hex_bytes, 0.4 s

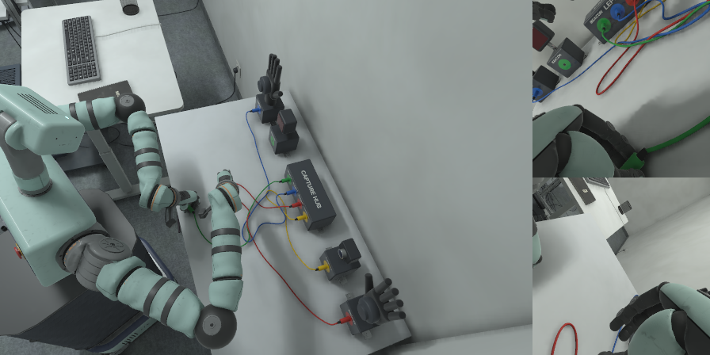R -39 930 496, 23 95 20, -26 -14 96, 23, tips 13 22 104, 18 57 105, 3 57 105. L -170 1060 479, -2 100 -2, -77 -3 -64, 11, tips 13 -26 105, 18 -50 106, 3 -50 106. Base. Camera 1872, 7 86 50, 100 -8 0

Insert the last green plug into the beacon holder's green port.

800800800800800800B888008008008008008008008008007FE80E7108197F3801FFF8196E379D7F18687C17FF8707DA800800800
